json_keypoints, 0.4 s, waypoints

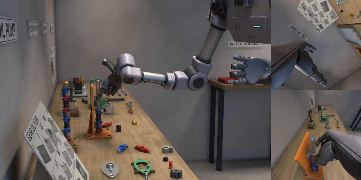R 509 -516 186, 58 -11 -81, -30 -95 -9, 13, tips 16 26 124, 22 64 125, 5 45 62, -12 43 56, -28 40 51. L 294 366 373, 49 86 12, -87 49 6, 96, tips 15 12 123, 26 -105 124, 5 -106 125, -16 -106 122, -40 -102 103. Base. Camera 912 1210 504, -31 -94 -16, -95 32 0
{"right": {"points": [440.0, -503.0, 282.8, 514.5, -500.5, 187.3, 504.3, -532.2, 184.4], "thumb": [15.6, 25.8, 124.4], "index": [21.9, 63.7, 125.4], "middle": [5.0, 44.8, 62.1], "ring": [-11.8, 42.8, 55.8], "little": [-27.7, 40.0, 51.0]}, "left": {"points": [235.1, 262.5, 358.1, 243.3, 394.3, 376.3, 344.5, 338.0, 368.9], "thumb": [15.0, 12.0, 123.1], "index": [25.9, -105.4, 124.4], "middle": [5.0, -106.2, 125.3], "ring": [-16.1, -106.4, 121.7], "little": [-39.7, -102.0, 103.2]}, "base": [0.0, 0.0, 0.000]}

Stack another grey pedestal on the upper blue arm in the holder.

{"right": {"points": [440.0, -502.7, 238.4, 512.7, -506.7, 142.5, 506.7, -525.6, 140.8], "thumb": [15.7, 33.4, 123.3], "index": [21.0, 57.1, 123.8], "middle": [5.0, 44.8, 62.4], "ring": [-11.6, 42.6, 55.9], "little": [-27.3, 39.3, 51.6]}, "left": {"points": [235.2, 262.4, 358.1, 243.4, 394.2, 376.3, 344.5, 337.9, 368.9]}}
